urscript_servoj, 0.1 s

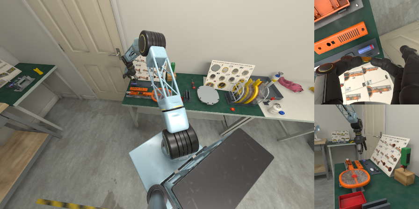R joints 18 58 20 75 -26 42 -16, 910 -106 105, 16 -3 -99, 89 44 13, 18, tips 0 -22 158, 30 95 176, 0 19 160, -30 96 176. Torso joints 572. Camera 0 163 912, 47 -32 -82, -55 -83 0
servoj([0.3209, 1.0128, 0.3468, 1.3147, -0.4611, 0.7267, -0.2785])
rq_move(224)
set_thumb([0.000, -0.022, 0.158])
set_index([0.030, 0.095, 0.176])
set_middle([0.000, 0.019, 0.160])
set_ring([-0.030, 0.096, 0.176])
set_torso([0.572])

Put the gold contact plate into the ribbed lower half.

servoj([0.2753, 0.9427, 0.2759, 1.4456, -0.3632, 0.6432, 0.0168])
rq_move(249)
set_thumb([0.000, -0.017, 0.156])
set_middle([0.000, 0.013, 0.156])
set_ring([-0.030, 0.094, 0.177])
